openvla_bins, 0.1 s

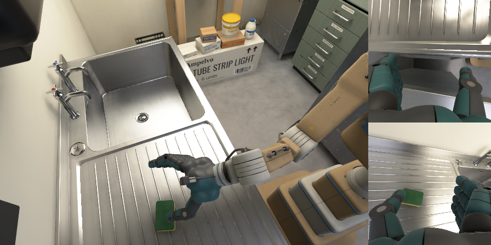R -47 201 620, -76 36 53, -19 -92 35, 131, tips 0 -80 180, 43 77 183, 14 77 183, -14 77 183, -43 77 183. L 201 561 481, -27 29 92, 91 -25 34, 156, tips 0 97 180, 43 -93 183, 14 -93 183, -14 -93 183, -43 -93 183. Camera 781, -6 -57 -82

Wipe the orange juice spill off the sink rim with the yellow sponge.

done
